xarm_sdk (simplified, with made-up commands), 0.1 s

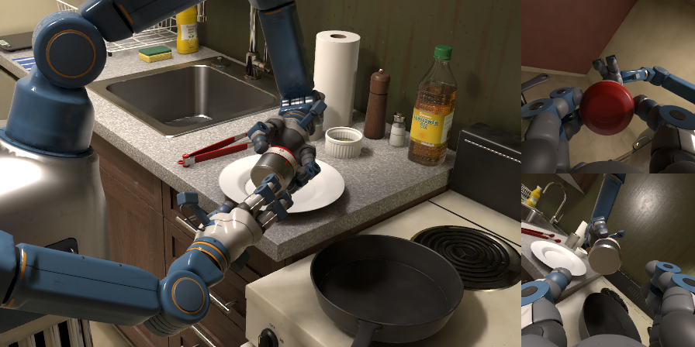R 377 285 190, -42 89 18, 78 26 57, 85, tips 0 -55 116, 16 52 118, -15 53 118. L 322 391 208, 61 -79 -2, -59 -48 65, 52, tips 0 38 115, 15 -37 117, -16 -37 117. Camera 1041 -255 683, -68 57 -46, 63 77 3
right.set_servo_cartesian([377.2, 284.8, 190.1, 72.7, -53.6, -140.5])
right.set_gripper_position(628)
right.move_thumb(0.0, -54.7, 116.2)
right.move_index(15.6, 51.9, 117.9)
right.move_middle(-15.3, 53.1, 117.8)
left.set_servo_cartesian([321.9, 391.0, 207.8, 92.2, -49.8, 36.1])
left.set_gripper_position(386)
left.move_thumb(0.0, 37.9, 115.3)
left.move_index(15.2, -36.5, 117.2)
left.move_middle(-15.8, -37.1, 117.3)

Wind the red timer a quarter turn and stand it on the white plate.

right.set_servo_cartesian([389.4, 259.2, 185.8, 72.7, -53.6, -140.4])
right.set_gripper_position(847)
right.move_thumb(0.0, -70.7, 116.2)
right.move_index(15.6, 67.9, 117.9)
right.move_middle(-15.3, 70.1, 116.8)
left.set_servo_cartesian([298.0, 419.4, 208.6, 106.4, -50.9, 25.1])
left.set_gripper_position(279)
left.move_thumb(0.0, 14.4, 105.6)
left.move_index(12.9, -15.4, 110.1)
left.move_middle(-11.2, -15.1, 109.4)
